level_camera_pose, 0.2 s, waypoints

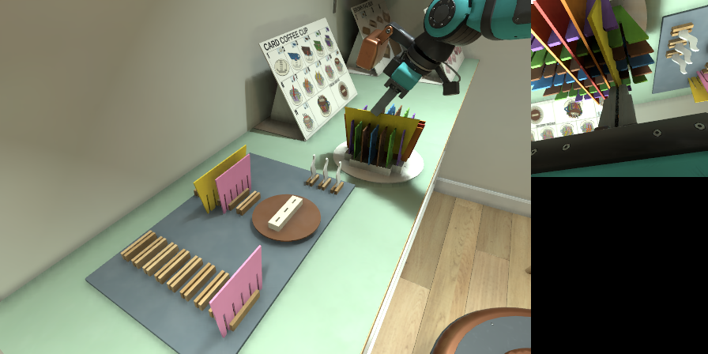R 244 306 691, -42 87 27, -54 0 -84, 2. Camera 462, -3 57 82, 100 5 0
R561576423458587527446500416002

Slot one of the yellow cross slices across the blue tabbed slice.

R561583423458586528444501417000
